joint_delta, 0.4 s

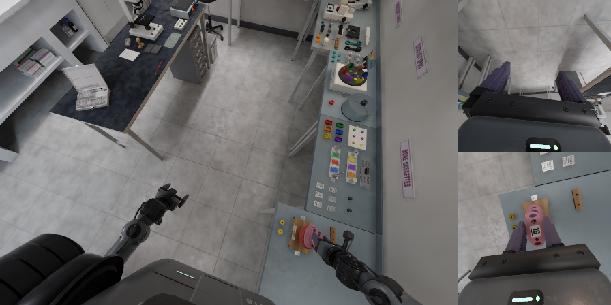R joints 59 87 -126 126 -4 -38 -86, 246 -386 201, 34 0 -94, -1 -100 0, 36. L joints -52 14 0 128 0 -50 1, 230 291 183, 44 5 -90, 19 97 15, 94. Torso joints 657. Base. Camera 213 18 984, 34 11 -93, 32 -95 0

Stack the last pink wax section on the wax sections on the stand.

R473471483491582460458464 L500500500500499500500500 B500500500
